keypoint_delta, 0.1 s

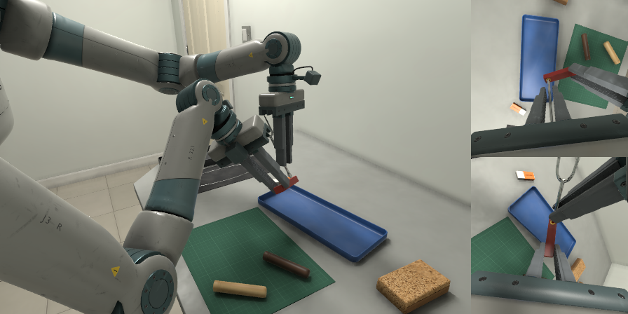R 79 346 606, 60 79 11, 78 -55 -31, 21. L 102 324 685, 1 99 -15, -64 -11 -76, 16. Camera 476, -2 41 91, 100 6 0

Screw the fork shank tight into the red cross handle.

R500500500516488494484511507 L514506524487481452464497461
